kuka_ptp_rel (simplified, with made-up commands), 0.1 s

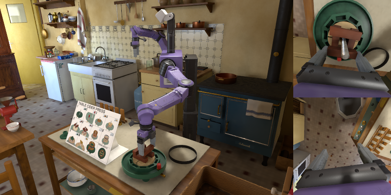R joints 152 54 64 115 -5 -125 100, 370 -206 487, 0 0 -100, 0 100 0, 94. L joints 109 123 70 73 -68 -101 133, 150 768 149, -1 0 -100, -51 -86 1, 87. Torso joints 808. Base. Camera -3 1705 794, 14 -93 -35, -99 -14 -4

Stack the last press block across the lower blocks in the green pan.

L: PTP_REL {A1 0.30, A2 -0.09, A3 -0.88, A4 -0.32, A5 -0.31, A6 0.88, A7 -0.47}
L: GRIP(76.8)
